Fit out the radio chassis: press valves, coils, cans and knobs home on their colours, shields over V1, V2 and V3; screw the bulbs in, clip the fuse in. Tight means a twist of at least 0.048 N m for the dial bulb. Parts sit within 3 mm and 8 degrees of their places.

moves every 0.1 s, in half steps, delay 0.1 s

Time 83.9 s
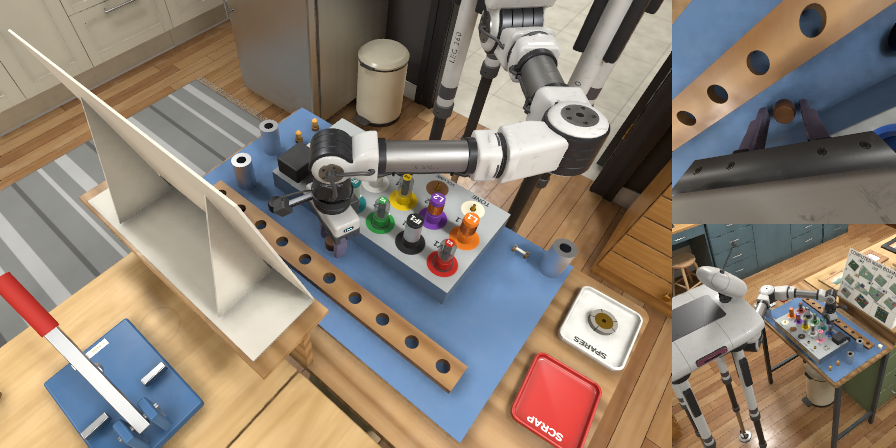C553 R497672365499600500452500588043e586613374

R500500500500500500460
R500500500500500500464
hold
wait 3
R500480500
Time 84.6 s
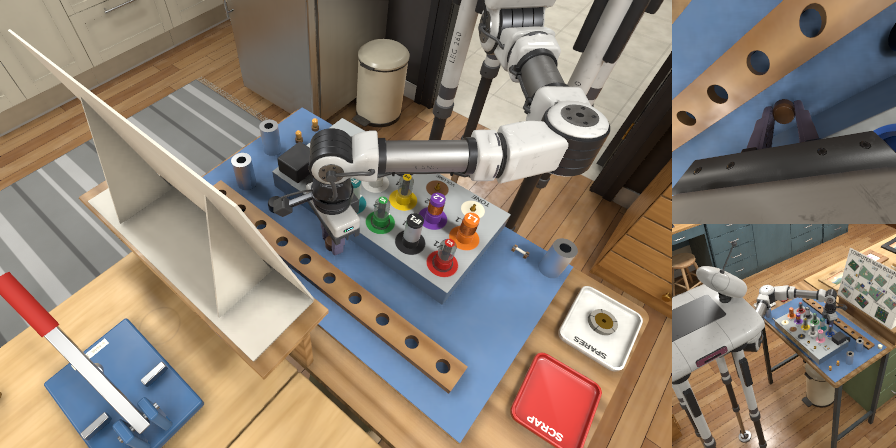C553 R497672365499600500452500588029e586613374

R500456500
R500426500
R502406501
R508396503
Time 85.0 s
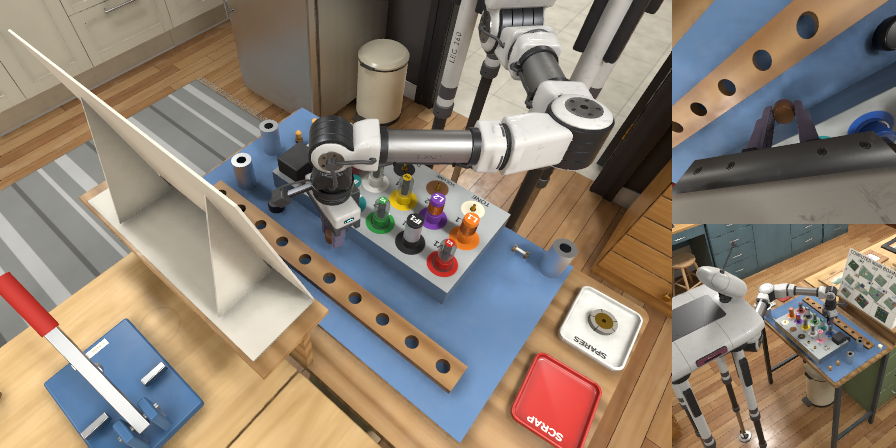C553 R497664365499600499452500588029e586609374

R520398510
R546412523
R570430534
R591458543501500498500
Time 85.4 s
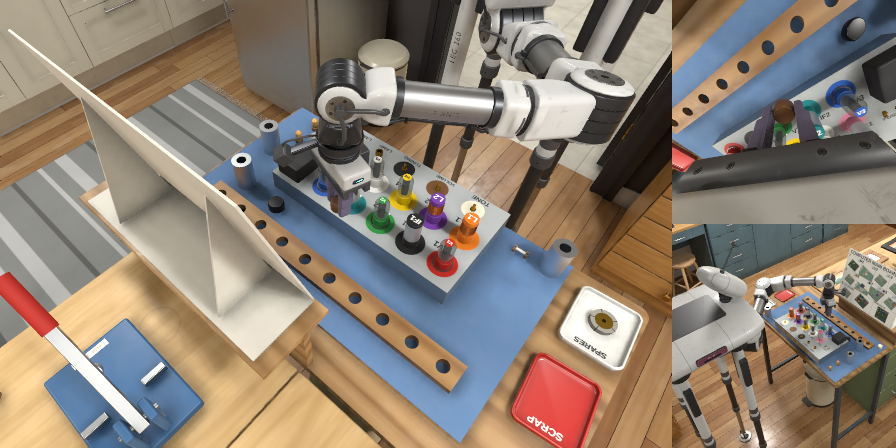C553 R504641368499600499452500588029e594597376

R602484549
R605498551
R605504551
R605514551
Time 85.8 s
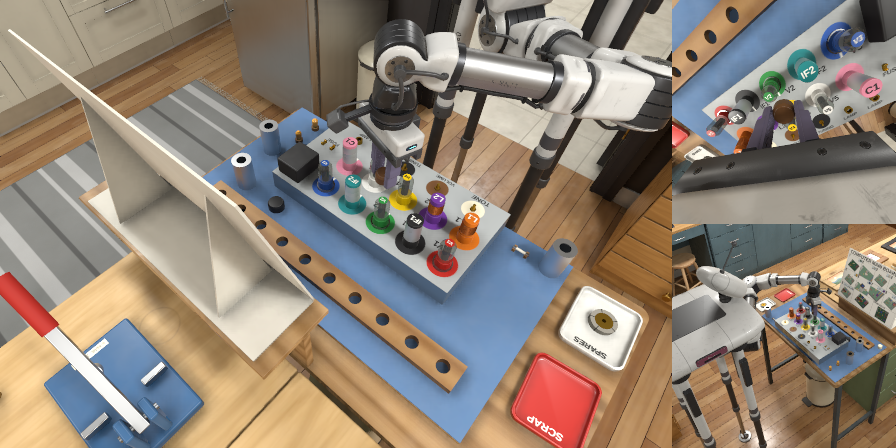C553 R524637378499600499452501588029e615597381

R602528549503500500500
R587554542
R569572536
R543566523
